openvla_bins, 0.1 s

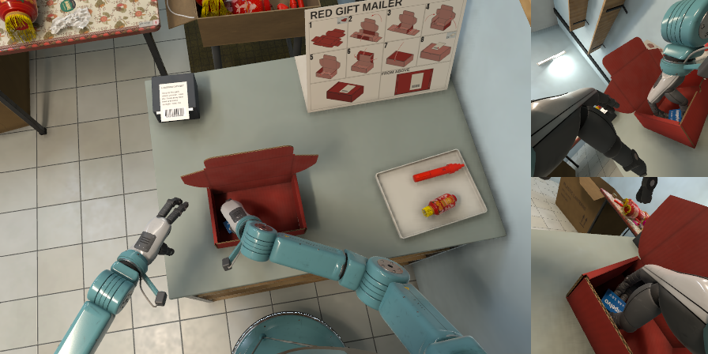R -79 119 1150, 0 30 95, -50 -83 26, 29, tips 15 23 124, 22 67 125, 5 68 125. L -210 121 1027, 26 -4 96, -26 96 11, 96, tips 15 12 123, 22 -106 124, 4 -106 126. Base. Camera 1952, 0 -30 -95

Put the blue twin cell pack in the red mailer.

128 128 128 128 128 128 39 127 122 129 128 132 129 129 130 128 128 128 128 128 128 128 255 128 128 128 128 128 128 128 128 128 128 128 128
